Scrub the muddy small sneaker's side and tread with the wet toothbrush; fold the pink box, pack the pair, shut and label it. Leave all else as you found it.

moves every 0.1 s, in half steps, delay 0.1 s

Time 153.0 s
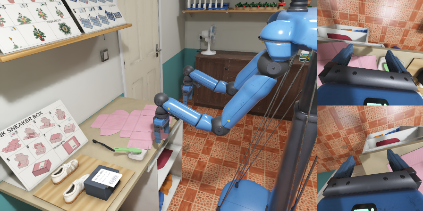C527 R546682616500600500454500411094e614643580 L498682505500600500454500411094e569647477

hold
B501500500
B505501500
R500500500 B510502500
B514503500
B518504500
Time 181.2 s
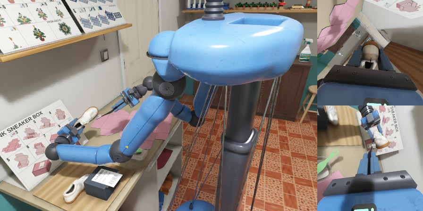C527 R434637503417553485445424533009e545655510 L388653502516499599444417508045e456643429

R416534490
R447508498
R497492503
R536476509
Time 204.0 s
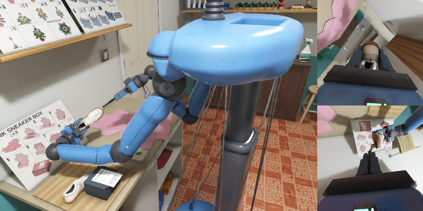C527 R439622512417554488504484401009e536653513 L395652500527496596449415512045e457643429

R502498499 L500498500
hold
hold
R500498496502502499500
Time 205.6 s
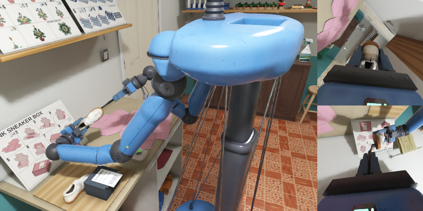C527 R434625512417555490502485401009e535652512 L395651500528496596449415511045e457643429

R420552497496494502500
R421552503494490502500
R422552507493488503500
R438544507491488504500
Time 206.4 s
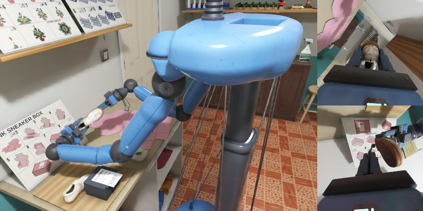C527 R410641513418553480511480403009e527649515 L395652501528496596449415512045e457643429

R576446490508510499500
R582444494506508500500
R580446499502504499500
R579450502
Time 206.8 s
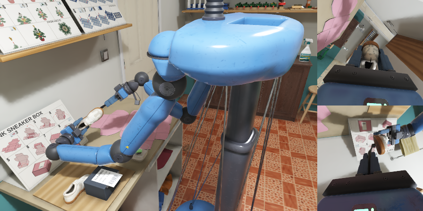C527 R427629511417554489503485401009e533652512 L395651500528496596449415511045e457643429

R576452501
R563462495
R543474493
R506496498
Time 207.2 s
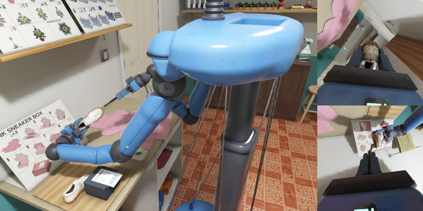C527 R442620511417554490502485401009e537653512 L395651500528496596449415511045e457643429

R471516503
R442534502
R426544499
R420550497498498501500
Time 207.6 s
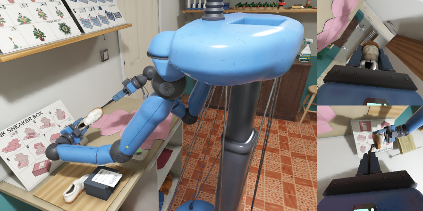C527 R434625512417555489503485401009e536653513 L395651500528496596449415512045e457643429

R421552498496496502500
R421552503494490502500
R422552505493486503500
R437544505493488503500
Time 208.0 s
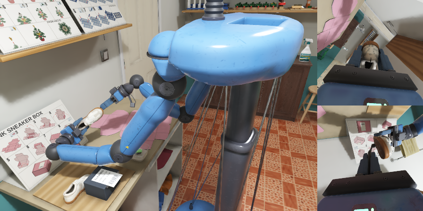C527 R416637512417554484508482402009e531651513 L395651500527496596449415511045e457643429

R462530503494492502500
R496504500498498501500
R529478497502504499500
R558456493506508500500
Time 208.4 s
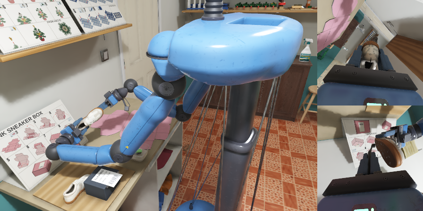C527 R410641513418553480511480403009e527649515 L395652500528496596449415512045e457643429

R577446492506510500500
R582446494504508498500
R580446499502504499500
R578448500
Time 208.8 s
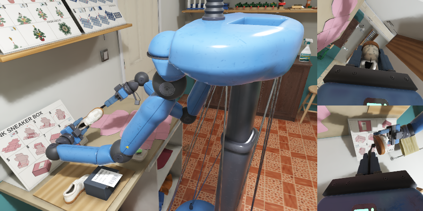C527 R427629512417554489503484401009e533652513 L395651500528496596449415511045e457643429

R576452501
R564462497
R543474493
R507496497
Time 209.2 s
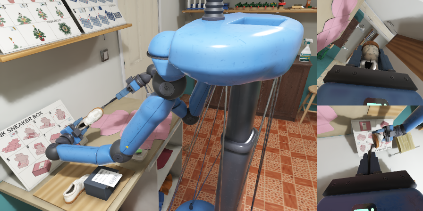C527 R442620511417554489503485401009e537653512 L395651500528496596449415511045e456643429

R479510502
R494502500
R517490495
R506496498
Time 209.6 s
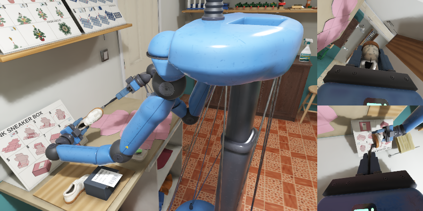C527 R441620511417554489503484401009e537653513 L395652500528496596449415511045e457643429

R475514502500498500500
R444532502
R426544499
R419550497498498501500
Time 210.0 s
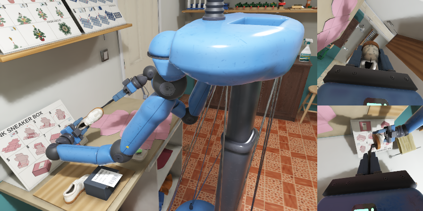C527 R434625512417555489503485401009e536653513 L395651500528496596449415511045e457643429

R421552498496494502500
R421554503494490502500
R422552507490488502500
R439544504490488502500
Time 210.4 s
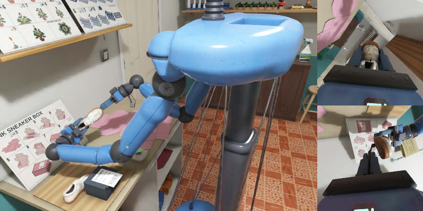C527 R416637512418554484508482402009e531651513 L395651500527496596449415511045e457643429

R461530501494492502500
R497502499501500502500
R523482497
R507494497
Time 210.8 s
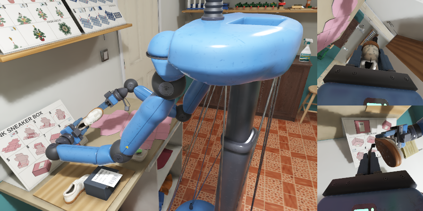C527 R410641513417553480510480403009e527649515 L395652501528496596449415512045e457643429

R482514499496494500500
R494504500497496499500
R523480499502504499500
R556458494506508500500
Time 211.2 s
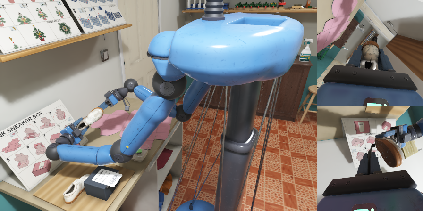C527 R410641513418553480511480403009e527649515 L395652500527496596449415512045e457643429

R576446490506510500500
R584444493506508500500
R582446498504504498500
R579448502
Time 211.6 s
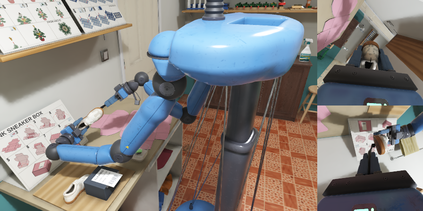C527 R427629511417554489503485401009e533652513 L395651500528496596449415511045e457643429

R572454502
R546472500
hold
hold
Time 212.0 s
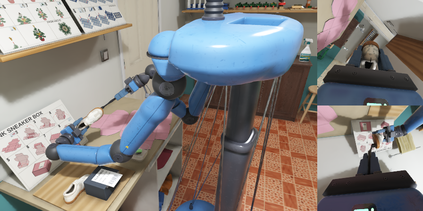C527 R439622512417555489503485401009e536653513 L395651500528496596449415511045e457643429

hold
R504506524503496503500
R512516545510492504500
R531532526529480507500
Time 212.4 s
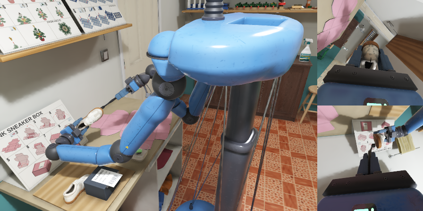C527 R440623515417554489505487401009e537653513 L395652500527496596449415511045e457643429

R548544495546468511500
R558550473555462512500
R559552464557460511500
R557554461557460511500
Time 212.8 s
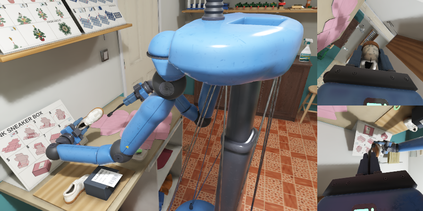C527 R450633514416552487529523407009e554657512 L395651501528496596449415512045e457643429

R557554461557460511500
R558554463558458508500
R560554462558456508500
R559554460556454509500
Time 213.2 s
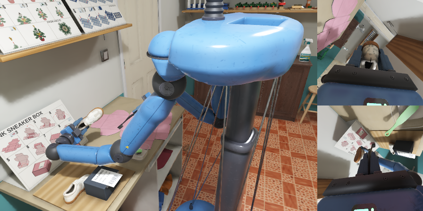C527 R463645505417553483551561440009e576657508 L395651500527496596449415512045e457643429

R557554461556454509500
R555552462554454510500
R556552463552454511500
R551548466550456510500
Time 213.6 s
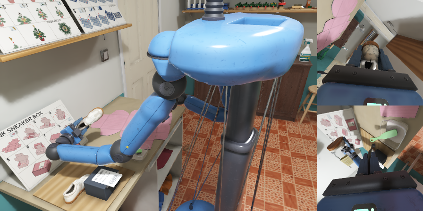C527 R476657496420555477559581491009e596653509 L395651500527496596449415512045e457643429

R542546471542462508500
R525562483524478505500
R508580494
R502576499
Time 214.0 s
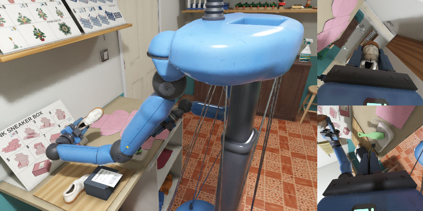C527 R483670491423558474553582524009e607648512 L395651500527496596449415512045e457643429

R501556502500500500500
R500530500
hold
hold
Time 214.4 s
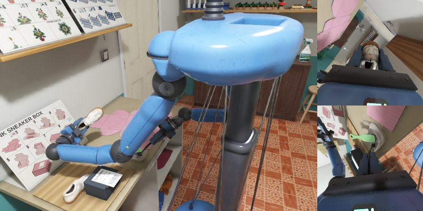C527 R483680491422557474552582524009e609647512 L395651500527496596449415512045e457643429

hold
hold
hold
hold
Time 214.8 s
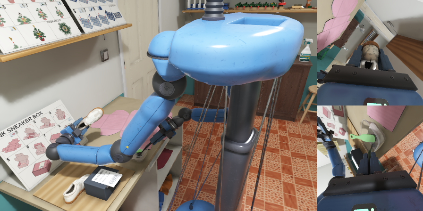C527 R483680491422557474552582524009e609647512 L395651500527496596449415512045e457643429

hold
hold
hold
hold
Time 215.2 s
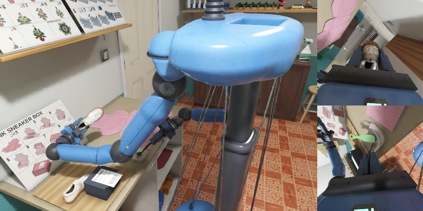C527 R483680491422557474552582524009e609647512 L395651500527496596449415512045e457643429

hold
hold
hold
hold
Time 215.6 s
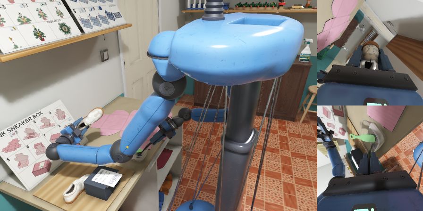C527 R483680491422557474552582524009e609647512 L395651500527496596449415512045e457643429

R502470499
R496434502498502496500
R476406510486512497500
R451400518471526497500
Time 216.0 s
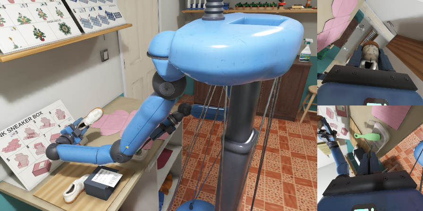C527 R482671492422558474554582521009e608648512 L395651500527496596449415512045e457643429

R429418528454540493500
R413440535444548491500
R407456537440548493500
R407462537438548491500
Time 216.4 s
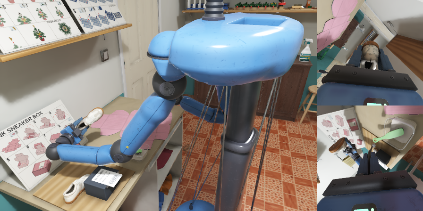C527 R466654498418553479557578473009e590655509 L395651500527496596449415512045e457643429

R408464539437546490500
R408464539437544490500
R407464537436544488500
R407464537434544487500
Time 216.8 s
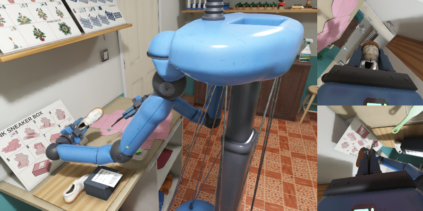C527 R445646507415550483543547423009e566658509 L395651500527497596449415512045e457643429

R407464537435542486500
R411466535437540485500
R422470531444536485500
R437476525455530486500
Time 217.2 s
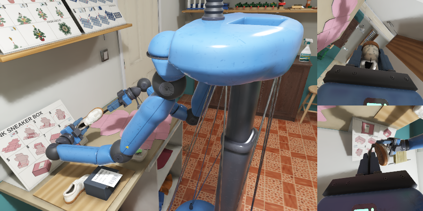C527 R424639515416552485518500402009e541654513 L395652500527496596449415512045e457643429

R465484499475518491500
R491492478
R502496473
R504496479
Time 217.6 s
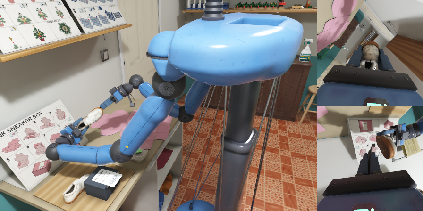C527 R417636514417554485506483402009e530650514 L395652501527496596449415512045e457643429

R502496488
hold
R500500500498500501500
hold
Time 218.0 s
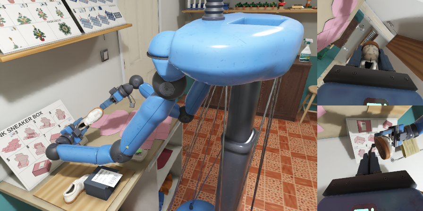C527 R417636512417554486506483402009e530650513 L395651500527496596449415511045e457643429

R506496498
R530478494502504499500
R557460491506506498500
R569454493504504500500
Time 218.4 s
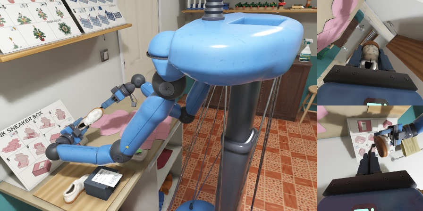C527 R422632512417554488503484401009e532651513 L395652500528496596449415512045e457643429

R567456500
R564460501
R560464499
R552468494
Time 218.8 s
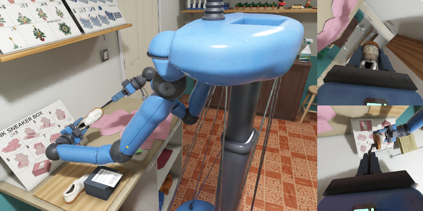C527 R437623511417554491502486401009e536653512 L395651500528496596449415511045e457643429

R537478491
R505496496
R473514503
R445532504
